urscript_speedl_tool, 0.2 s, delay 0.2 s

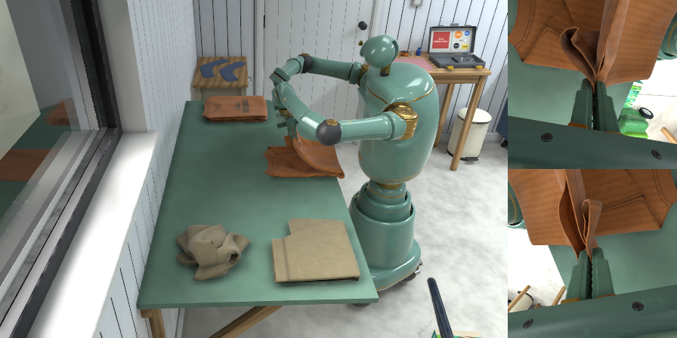R 165 867 1723, 26 97 2, -96 26 -4, 3. L 170 864 1549, 26 97 2, 97 -26 3, 4. Base. Camera 1039, 0 55 83, 100 0 0

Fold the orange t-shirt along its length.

speedl(in_tool([0.003, 0.067, 0.070, 0.17, 0.00, -0.01]), a=5) # right
rq_move(255) # right
speedl(in_tool([-0.004, -0.066, 0.071, -0.17, 0.00, 0.00]), a=5) # left
rq_move(255) # left
set_base([0.000, 0.000, 0.00])
